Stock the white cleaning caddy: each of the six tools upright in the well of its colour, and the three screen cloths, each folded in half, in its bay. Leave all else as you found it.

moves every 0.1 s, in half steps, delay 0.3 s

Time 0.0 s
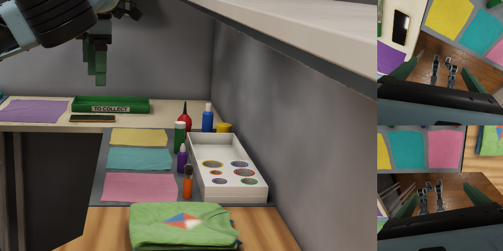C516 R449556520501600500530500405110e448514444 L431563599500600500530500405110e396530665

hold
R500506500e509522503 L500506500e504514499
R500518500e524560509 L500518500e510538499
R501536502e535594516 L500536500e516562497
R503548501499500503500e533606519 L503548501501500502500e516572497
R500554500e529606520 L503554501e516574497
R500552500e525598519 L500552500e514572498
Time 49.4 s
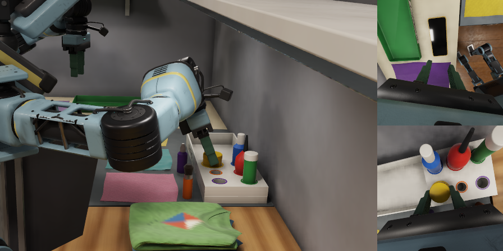C516 R517603532540592503510499400044e475568458 L413580649500600500480500402041e354559687

hold
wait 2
R494480500
R485460500500500500496
R475446502500498500500e501478502
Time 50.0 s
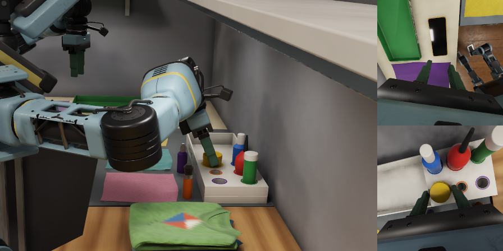C516 R517603532540592503510499400056e475568458 L413580649500600500480500402041e354559687

R468444504500496500500e500478500
R457452511500490500500e499482503
R448464521502486499500
R448476535502484499500
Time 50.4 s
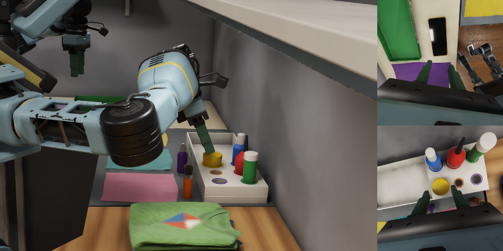C516 R513595532540591503511499401052e475566458 L413580649500600500480500402041e354559687

R453490544501482502500
R465508542501486502500
R481524531500492500500
R491532518500496500500
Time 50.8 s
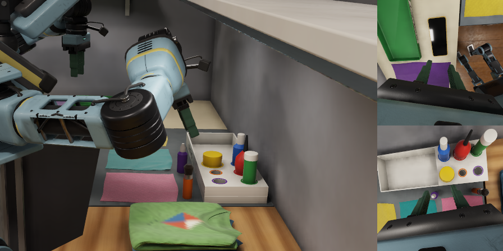C516 R502588538540591508521499402052e476563460 L413580649500600500480500402041e354559687

R496532508
R500520500
hold
hold
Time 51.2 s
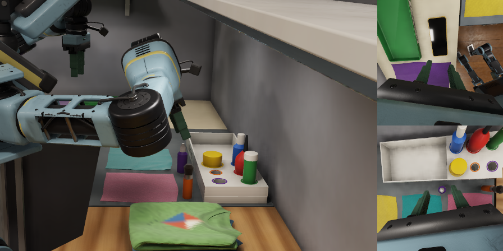C516 R498593544540591510526499404052e479563464 L413580649500600500480500402041e354559687

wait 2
R502518499
R504536499
R503550497e495512485
R501552497
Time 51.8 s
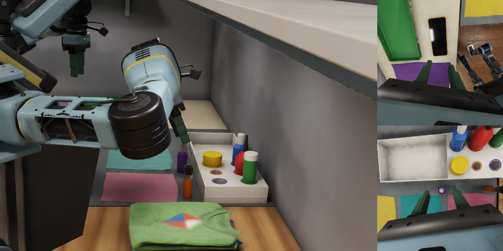C516 R498594544539591510526500404052e478564464 L413580649500600500480500402041e354559687

R500542500
R500532500
R500516500
hold
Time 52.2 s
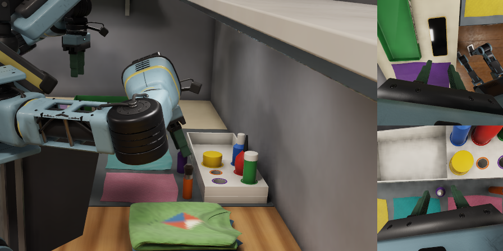C516 R499604543539591510526500404052e478567462 L413581649500600500480500402041e354560687

R500500500
R500500500500498500460
R500500500500498500460
R500500500500500500460
